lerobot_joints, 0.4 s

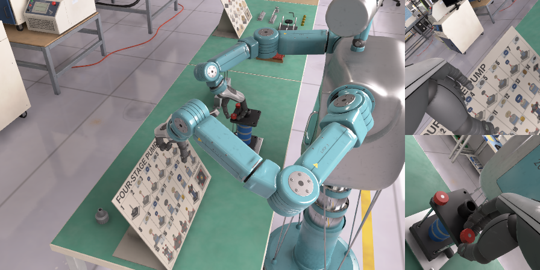R joints 93 -4 -97 57 116 -111 -136, 423 -16 988, 0 0 -100, -94 -33 0, 24, tips 15 28 124, 24 67 125, 6 66 126. L joints 65 70 -38 96 89 -76 2, 506 386 1108, -5 -13 -99, -94 34 0, 44, tips 15 -6 124, 15 -87 125, 6 -44 74. Torso joints 338. Base. Camera 191 1106 1783, 24 -75 -62, -95 -30 0
{"right_j1.pos": 92.7, "right_j2.pos": -3.7, "right_j3.pos": -96.7, "right_j4.pos": 56.6, "right_j5.pos": 116.0, "right_j6.pos": -110.8, "right_j7.pos": -135.8, "right_grip.pos": 25, "right_thumb_x.pos": 14.9, "right_thumb_y.pos": 27.8, "right_thumb_z.pos": 124.3, "right_index_x.pos": 24.3, "right_index_y.pos": 66.9, "right_index_z.pos": 125.2, "right_middle_x.pos": 6.4, "right_middle_y.pos": 66.0, "right_middle_z.pos": 125.5, "left_j1.pos": 64.9, "left_j2.pos": 70.5, "left_j3.pos": -38.4, "left_j4.pos": 95.8, "left_j5.pos": 88.8, "left_j6.pos": -75.8, "left_j7.pos": 2.3, "left_grip.pos": 46, "left_thumb_x.pos": 14.8, "left_thumb_y.pos": -6.1, "left_thumb_z.pos": 124.4, "left_index_x.pos": 14.7, "left_index_y.pos": -87.3, "left_index_z.pos": 125.5, "left_middle_x.pos": 6.4, "left_middle_y.pos": -43.6, "left_middle_z.pos": 74.1, "t1.pos": 337.6, "forward.pos": 0.0, "left.pos": 0.0, "turn_left.pos": 0.0}

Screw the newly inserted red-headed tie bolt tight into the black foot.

{"right_j1.pos": 92.8, "right_j2.pos": -3.3, "right_j3.pos": -96.6, "right_j4.pos": 57.5, "right_j5.pos": 116.1, "right_j6.pos": -110.5, "right_j7.pos": -135.3, "right_grip.pos": 19, "right_thumb_x.pos": 15.0, "right_thumb_y.pos": 31.3, "right_thumb_z.pos": 123.4, "right_index_x.pos": 23.2, "right_index_y.pos": 65.0, "right_index_z.pos": 125.2, "right_middle_x.pos": 6.4, "right_middle_y.pos": 62.6, "right_middle_z.pos": 124.7, "left_j1.pos": 64.9, "left_j2.pos": 70.5, "left_j3.pos": -38.4, "left_j4.pos": 95.8, "left_j5.pos": 88.8, "left_j6.pos": -75.8, "left_j7.pos": 2.3, "left_grip.pos": 46, "left_thumb_x.pos": 14.8, "left_thumb_y.pos": -6.2, "left_thumb_z.pos": 124.4, "left_index_x.pos": 14.7, "left_index_y.pos": -87.5, "left_index_z.pos": 125.5, "left_middle_x.pos": 6.4, "left_middle_y.pos": -43.4, "left_middle_z.pos": 73.7, "t1.pos": 337.6, "forward.pos": 0.1, "left.pos": 0.1, "turn_left.pos": 0.0}
